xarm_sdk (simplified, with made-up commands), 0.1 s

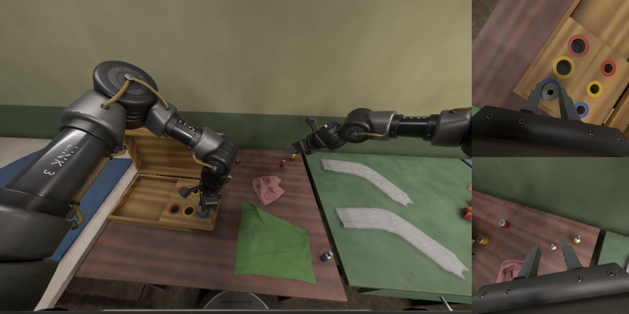R 672 -259 150, 55 32 -77, 50 -87 0, 40. L 415 126 78, -8 33 -94, 97 25 0, 33. Base. Head 0 45. Camera 132 0 633, 71 0 -71, 0 -100 0
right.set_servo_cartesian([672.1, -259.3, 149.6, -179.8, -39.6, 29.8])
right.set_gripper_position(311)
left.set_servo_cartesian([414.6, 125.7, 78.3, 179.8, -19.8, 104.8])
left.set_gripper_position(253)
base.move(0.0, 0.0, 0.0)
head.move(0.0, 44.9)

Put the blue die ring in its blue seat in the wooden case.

right.set_servo_cartesian([672.0, -259.4, 149.7, -179.8, -39.7, 29.8])
left.set_servo_cartesian([413.7, 125.6, 69.0, 179.8, -19.7, 104.8])
left.set_gripper_position(207)
head.move(0.1, 45.0)
